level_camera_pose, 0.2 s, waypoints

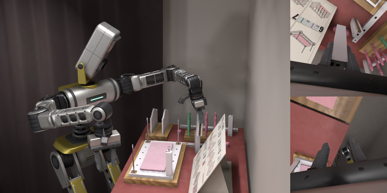R -168 676 1215, 0 100 0, -93 0 -37, 46. L 261 741 1764, 19 98 -1, -8 3 100, 26. Base. Camera 951, -1 32 95, 100 3 0
R458669554500600500407500463046 L565685691519598499492503600026 B500500500

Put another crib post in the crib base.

R458669554500600500407500462046 L543678684515599505462501593015
